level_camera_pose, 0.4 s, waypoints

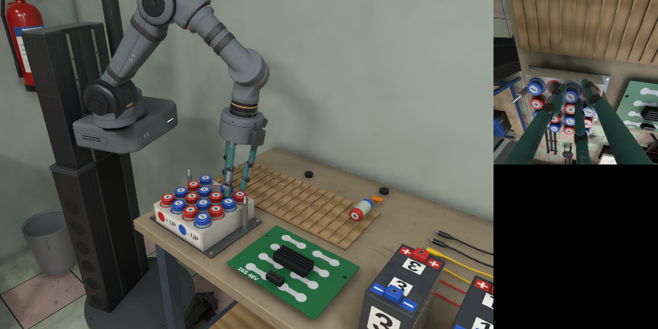R -38 489 813, -15 99 -2, 98 15 12, 38. Base. Camera 563, 0 46 89, 100 0 0
R490622453485599498598515512038 B500500500

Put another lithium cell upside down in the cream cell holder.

R491623453498600499599502512028
